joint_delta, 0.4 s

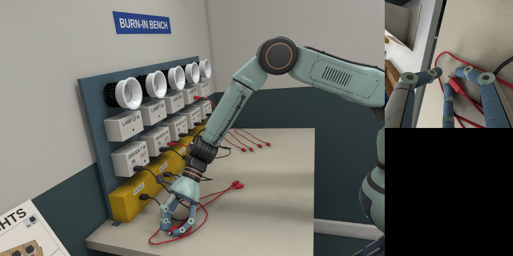R joints -17 47 88 -98 -33 -125, 567 339 820, 25 68 -69, -23 -65 -72, 28, tips 0 -23 147, 19 11 147, -20 10 146. Torso joints 230. Base. Camera 180 926 1298, 41 -87 -27, -91 -39 -13

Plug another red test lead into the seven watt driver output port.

R513492520510493476499t500502500i498499500m502501501
